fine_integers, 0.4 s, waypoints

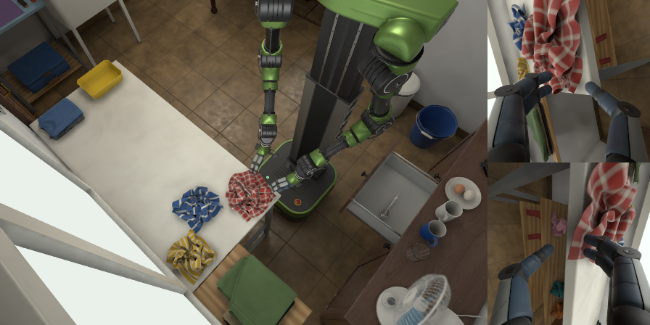R 346 -76 237, 79 21 -57, 55 15 82, 44, tips 0 -31 145, 12 31 147, -12 30 146. L 370 89 287, 70 -37 -61, -54 29 -79, 50, tips 0 34 145, 12 -33 147, -12 -33 147. Base. Camera 861 390 1827, -29 -31 -91, -68 73 -3
34603,-7596,23692,14471,18866,9789,4445,0,-3134,14521,1151,3079,14652,-1151,2963,14613,36957,8877,28739,-12758,21207,-10388,5016,0,3404,14546,1151,-3325,14659,-1152,-3319,14664,0,0,0

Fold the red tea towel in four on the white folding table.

34978,-7527,24916,14499,18909,9754,3658,0,-2666,14479,1151,2636,14600,-1152,2456,14628,36921,8857,28753,-12758,21207,-10387,5109,0,3404,14549,1151,-3351,14652,-1152,-3264,14658,-15,-22,0
